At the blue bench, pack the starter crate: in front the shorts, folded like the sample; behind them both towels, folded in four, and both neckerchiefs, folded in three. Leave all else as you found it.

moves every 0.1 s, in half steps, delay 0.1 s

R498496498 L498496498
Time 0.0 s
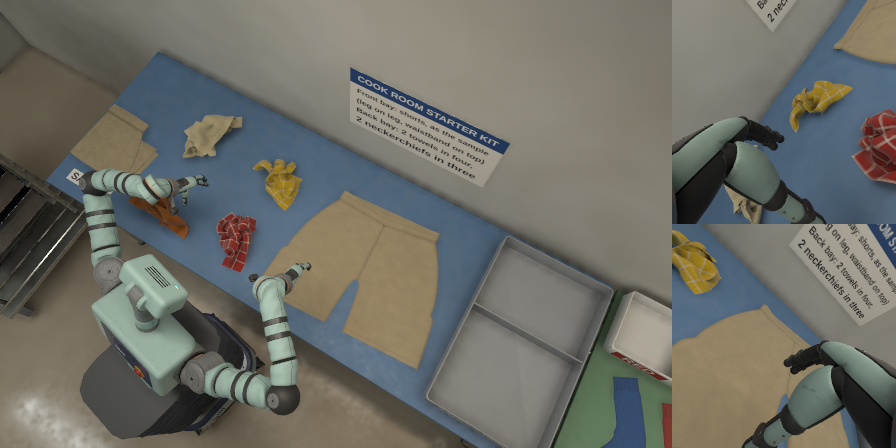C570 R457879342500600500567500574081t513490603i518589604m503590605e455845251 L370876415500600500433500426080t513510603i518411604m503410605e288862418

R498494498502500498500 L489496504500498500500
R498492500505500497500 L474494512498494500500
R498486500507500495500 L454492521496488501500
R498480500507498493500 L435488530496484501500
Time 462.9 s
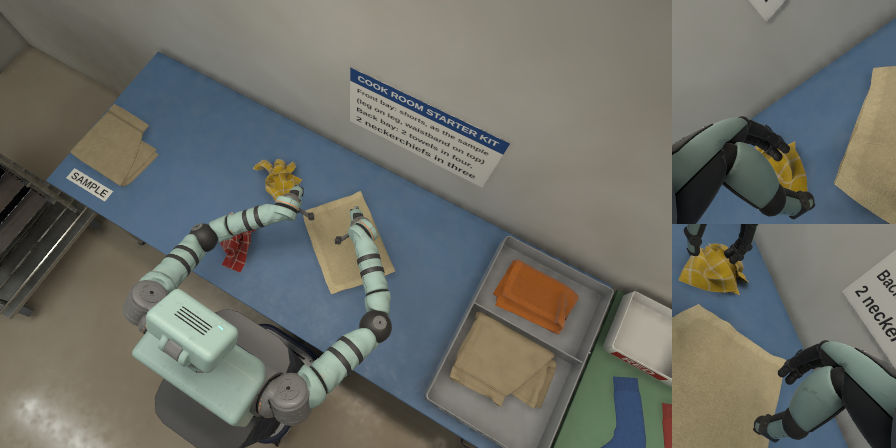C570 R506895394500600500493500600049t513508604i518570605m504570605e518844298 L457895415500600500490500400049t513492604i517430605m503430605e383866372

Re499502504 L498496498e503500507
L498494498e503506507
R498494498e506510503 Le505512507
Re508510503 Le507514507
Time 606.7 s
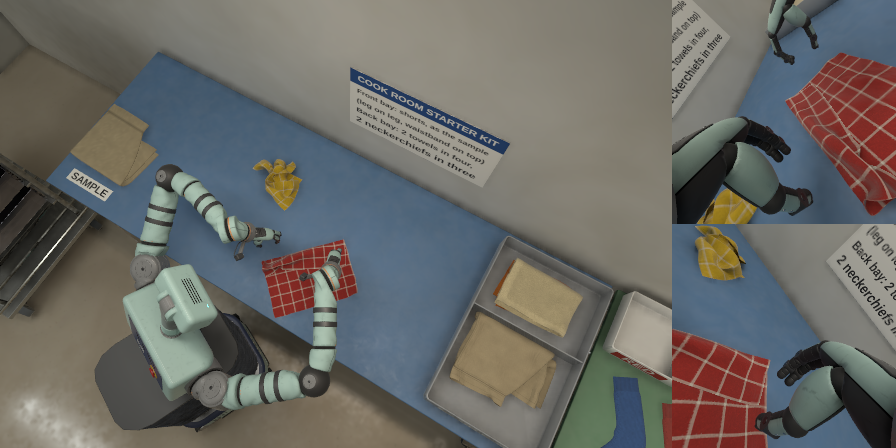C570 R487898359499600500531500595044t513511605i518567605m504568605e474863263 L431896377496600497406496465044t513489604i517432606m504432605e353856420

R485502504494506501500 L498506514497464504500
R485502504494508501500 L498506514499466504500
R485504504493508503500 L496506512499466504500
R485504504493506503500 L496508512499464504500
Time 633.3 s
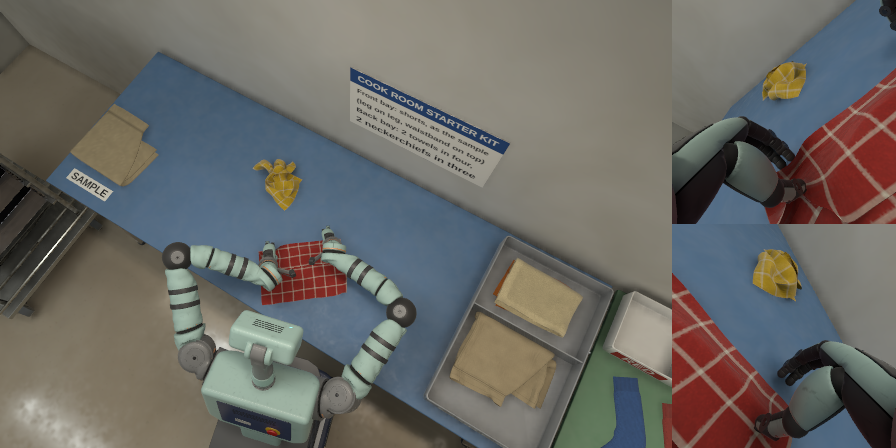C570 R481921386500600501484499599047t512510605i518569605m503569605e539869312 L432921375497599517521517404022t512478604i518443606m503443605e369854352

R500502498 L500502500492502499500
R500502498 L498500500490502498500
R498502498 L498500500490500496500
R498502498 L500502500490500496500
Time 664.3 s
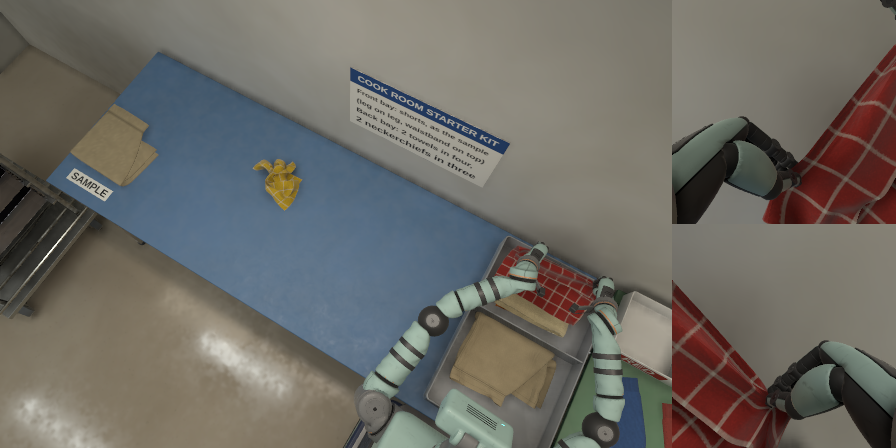C570 R697882338520592533543462582000t514533604i518541605m503539605e670863231 L652882364519593533441537428000t512469604i518460605m503459606e562865305

R503514505509500493500 L499514506509500493500
R502512502509500493500 L498512502509500493500
R496512497507500495500 L496512497509500495500t506464480i496524485
R493508491500500500500 L491510493500500500500e498504502
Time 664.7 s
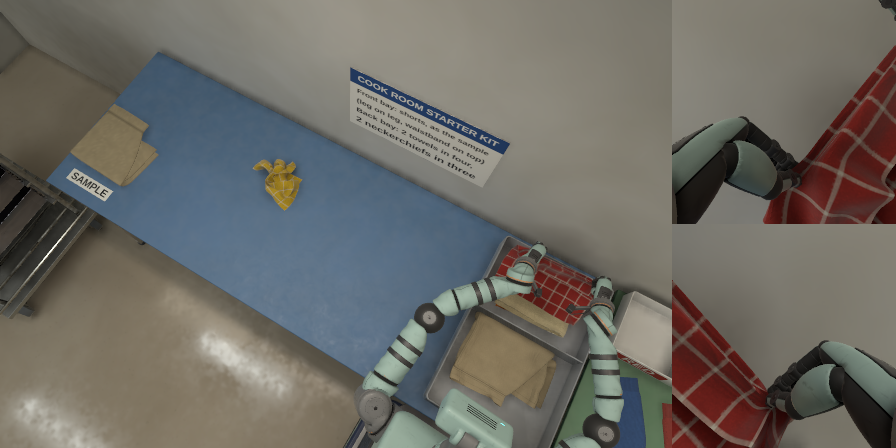C570 R697886340523589539541455579000t514533604i518540605m503539605e672865230 L653885366523589539443545431000t512470604i518460605m503459606e559868308

R490506484493500505500 L488508484491500505500
R485506477489500506500 L483506477489500506500
R482508471489500506500 L480506473489500506500
R482506471489500508500 L480506473489500506500
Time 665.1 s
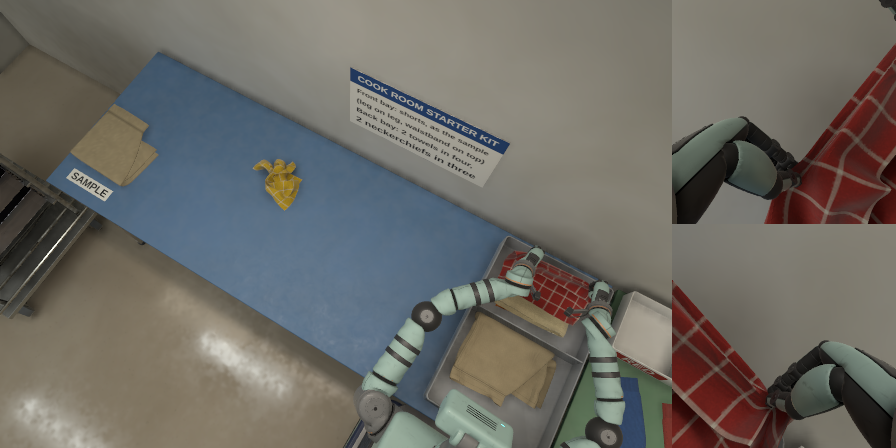C570 R695888335520592533542461582000t514533604i518540605m503539605e674865227 L650888362520592533442538428000t512469604i518460605m503459606e556868310

R482506473487500508500 L482508473487500508500
R484506475487500508500 L482508475487500508500
R485508477489500508500 L483508477489502508500m501514491
R485510477489500506500 L483510477487502508500
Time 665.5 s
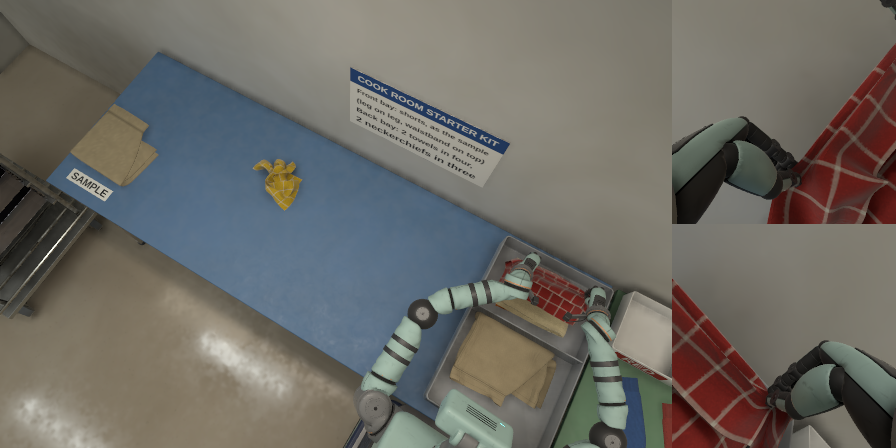C570 R692891330514596525544472585000t514533604i518541605m503539605e675864225 L647891356514596525439528425000t512469604i518460605m504459606e554867311

R485510477487500506500 L485512477487500506500
R487510478487502508500 L485512479487500506500i496524485
R487512480487502508500 L485512479489500508500
R489510482489500504500 L486508484491500507500
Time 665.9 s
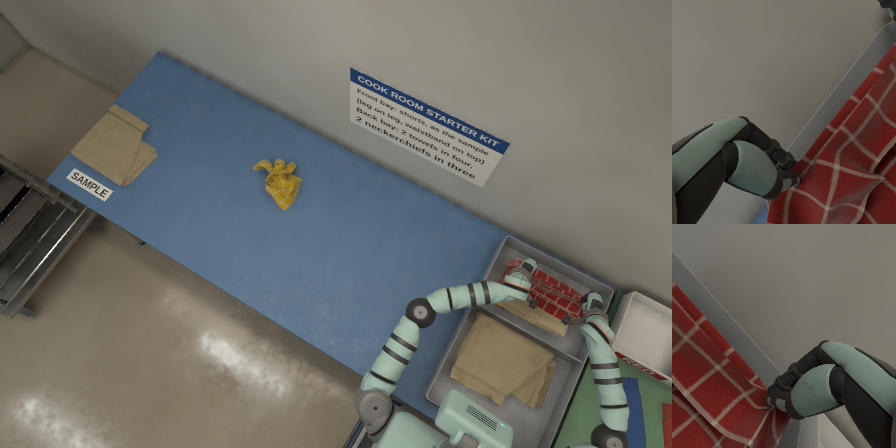C570 R689894326510598516546481587000t514533604i518541605m503539605e676864224 L645894352510598516438519424000t512469604i518459605m504459606e553868311

R492506487493500503500 L490506488493500503500
L493502493496500501500t506465481
R496498497
R496496497
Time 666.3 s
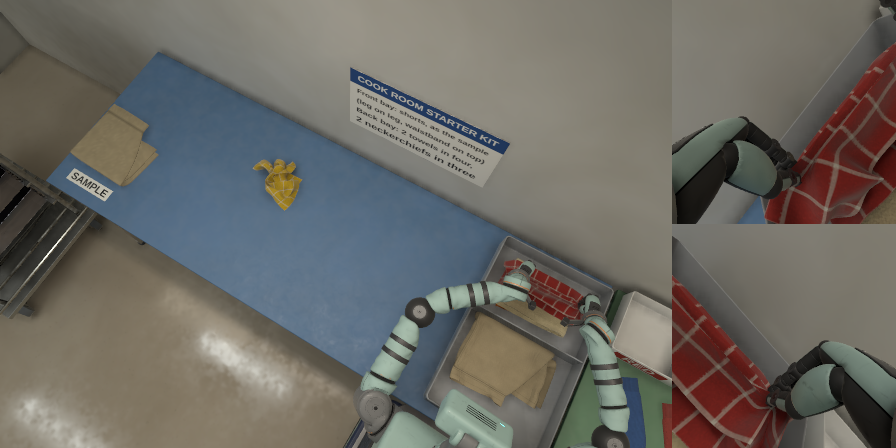C570 R688896324507599512546485588000t514533604i518541605m503539605e676864223 L643896350507599512438514423000t512469604i518459605m504459606e553868312

hold
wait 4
R500492502502500498500 L498492502504500499500
R503486507509500495500 L501486506509500495500
R504482511513500492500 L504482511513500492500
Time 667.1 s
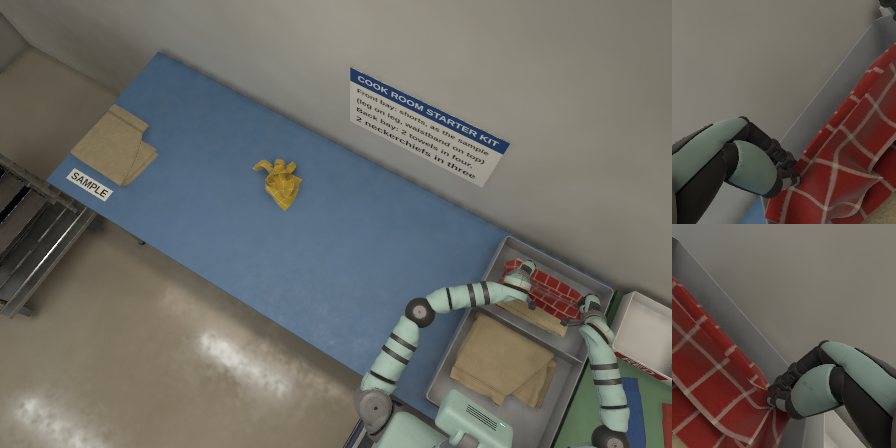C570 R688895324508599513546485587000t514533604i518541605m503539605e676863223 L643895351507599513438515423000t512469604i518459605m504458606e553868312

R506480513516500488500 L506480513518500489500
R508482515518500489500 L506482515518500489500e498496500
R508484515520500489500 L505484517518500489500e498498500
R510488516520500487500 L508486515520500487500e500510502
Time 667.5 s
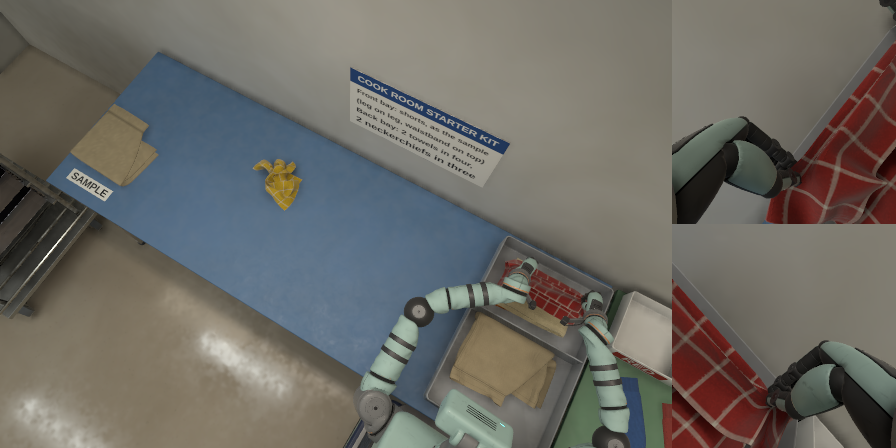C570 R690892328515596524544472585000t514533604i518541605m503539605e676864222 L646892354514596525440528425000t512469604i518459605m504459606e552867312

R510492516520500487500 L508492515520500487500
R510494516520500489500 L507496517518500489500
R510498516520500489500 L507498517518502489500t506465480
R509500518520500489500 L507498517520502489500
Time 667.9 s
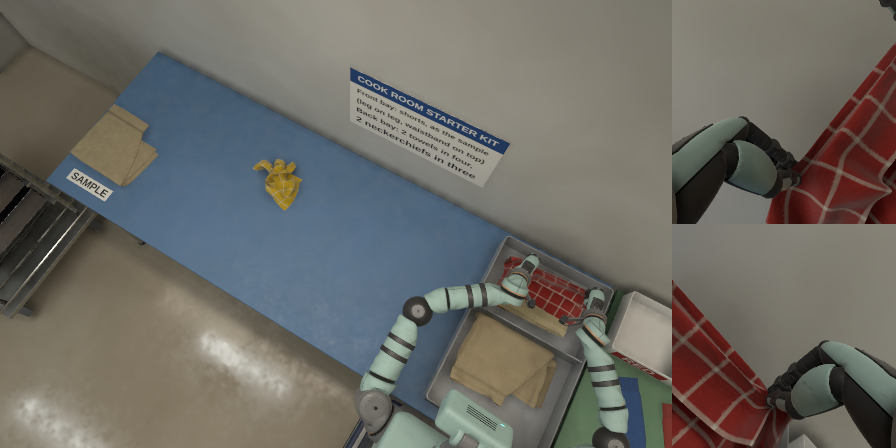C570 R693890332523589539541455579000t514533604i518541605m503539605e677866222 L648890359522590538443544431000t512469604i518459605m504459606e551869313

R509500518520500489500e498520512 L507500517520500489500
R509502518518500489500 L507504517518500487500
R510504516518500489500 L507504517518500487500
R506504513516500490500 L506504515516500490500
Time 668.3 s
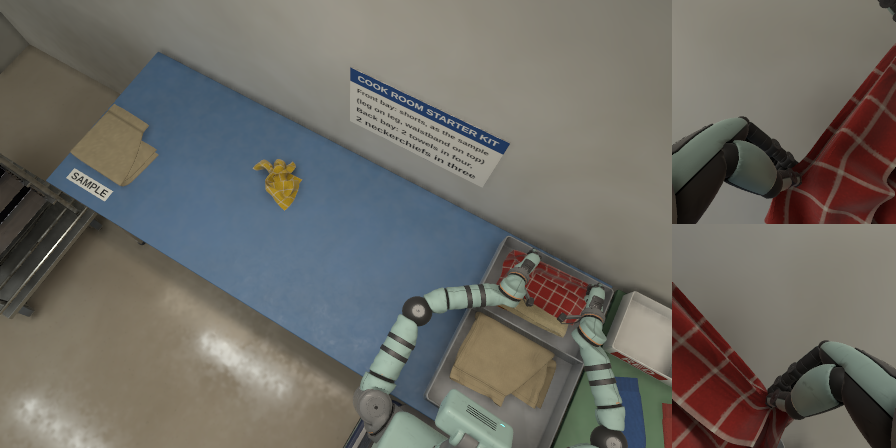C570 R696891337530581551537441572000t514533604i518540605m503539605e678870223 L651890363530581551447558438000t512469604i518459605m504459606e551872314

R505502509511500494500 L504502511511500494500
R502500502507500495500 L499500504507500497500
hold
hold
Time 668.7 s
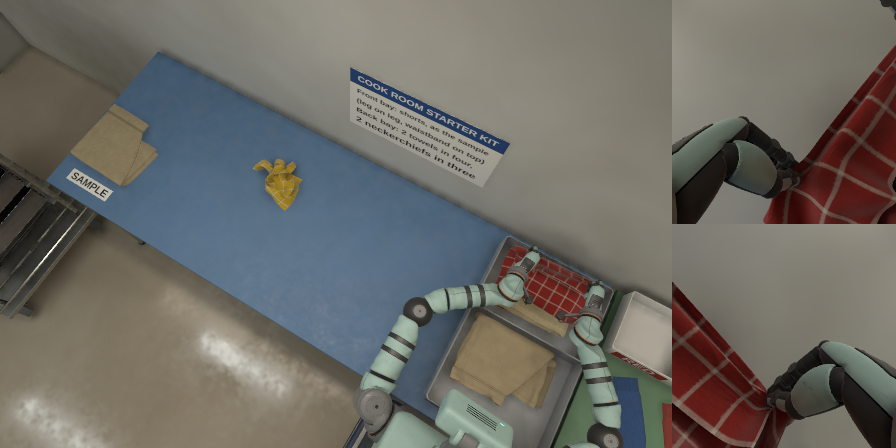C570 R698892340534574558533433567000t514533604i518540605m503539605e678875224 L653892366534574557450566444000t512469604i518459605m504459606e552875313

hold
hold
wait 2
R498500498 L496502497
R496506497502502498500 L495508495502500498500
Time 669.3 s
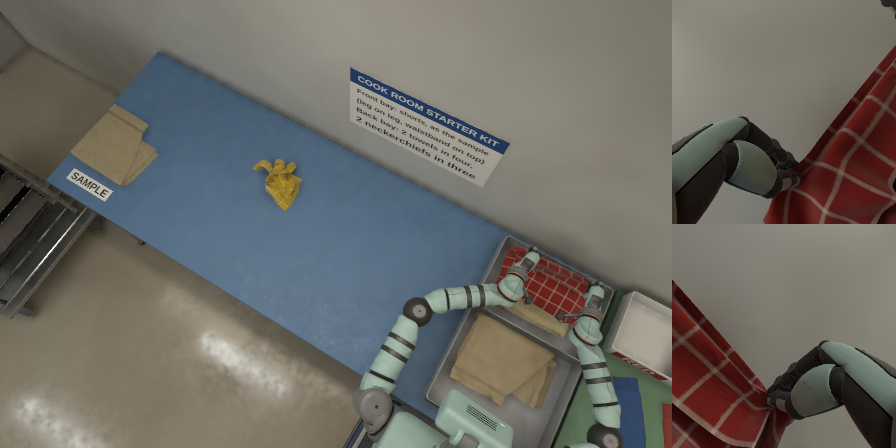C570 R698892340534574558533433567000t514533604i518540605m503539605e678875224 L653892366534574557450566444000t512469604i518459605m504459606e552875313

R497512495504502499500 L493514495505500497500
R495516491505500497500 L493516493505500497500
R494514487 L492514489
R490510484502500498500 L490510486e495504503
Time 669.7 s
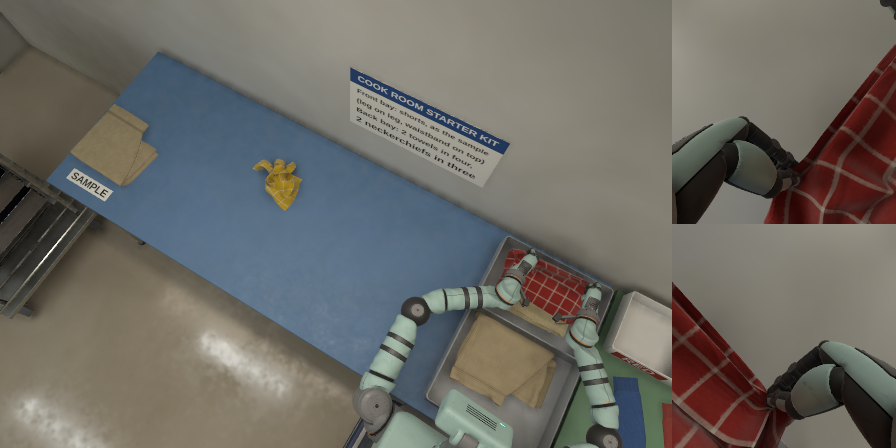C570 R697896339536572559532431565000t514533604i518540605m503539605e679878223 L652896365535572559451568446000t512469604i518459605m504459606e551878314

R489506482502500500500 L486506484
R487506480 L485506479
R487506480 L485504479
R487504480498500502500e504496490 L485504479498500502500
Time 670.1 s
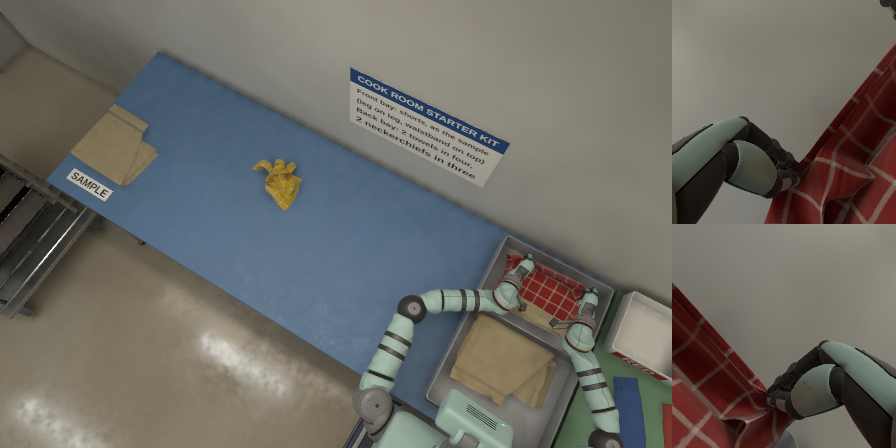C570 R695898335535572560532431564000t514533604i518540605m503539605e681880220 L650898362535572559451568446000t512469604i518459605m504459606e548879316

R487502480493500503500 L487504482495500503500
R487502480491500505500 L487504482493500505500
R489502480491500505500 L487504480491500505500
R489502482491500505500 L487500482491500505500
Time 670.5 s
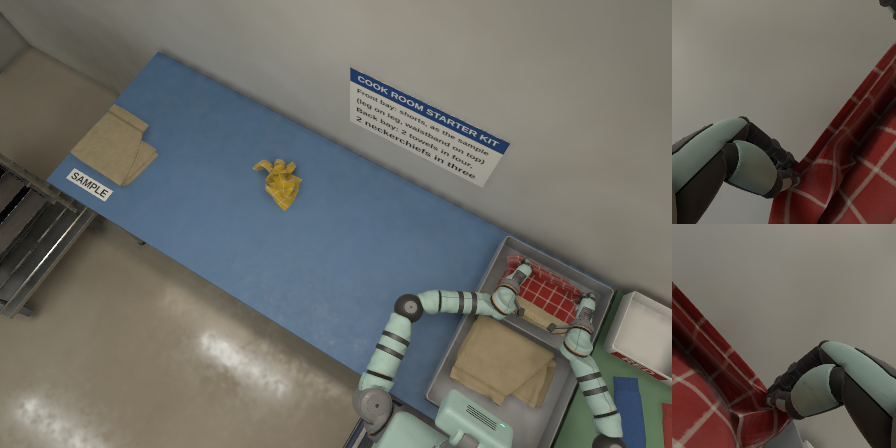C570 R692899331533575556534434567000t514533604i518540605m503539605e682879217 L648899358533575557450565443000t512469604i518459605m504459606e546879317

R490500484493500503500 L488498486493500503500
R492498487495500503500 L490498488495500503500
hold
hold
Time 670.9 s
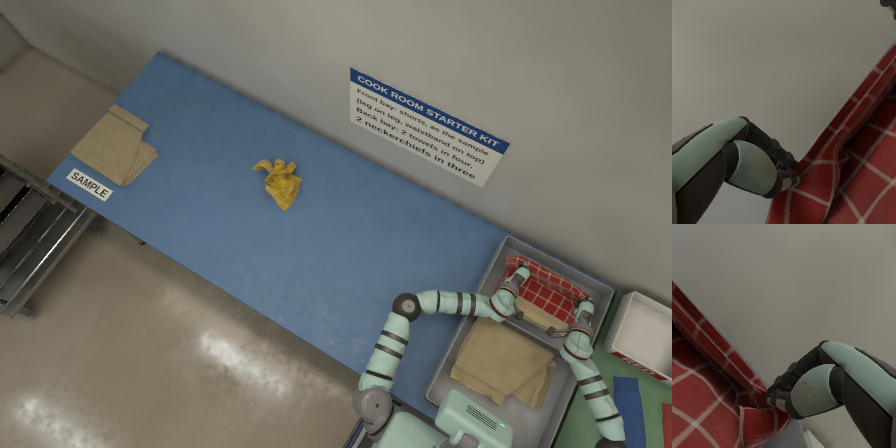C570 R691900328531579553536439570000t514533604i518540605m503539605e683877214 L646900355531579553448561440000t512469604i518459605m504459606e544878318

hold
hold
hold
R495496495498500500500 L495496495498500502500
R493498491495500503500 L491498491495500503500
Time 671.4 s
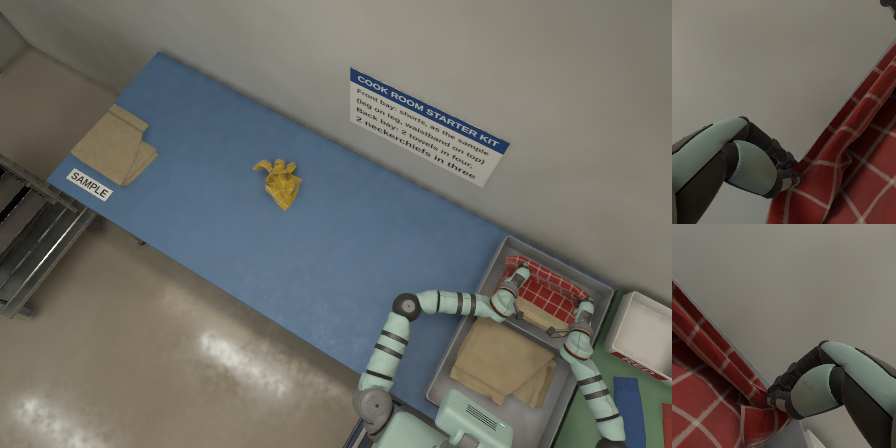C570 R691900328531579553536439571000t514533604i518540605m503539605e683877214 L646900355531579553448560440000t512469604i518459605m504459606e544878318

R492500487491500505500 L490500486491500505500
R490500484489500506500 L488502484489500506500
R489502482487500508500 L486504484489500506500
R487504482487500508500 L486504484487500506500
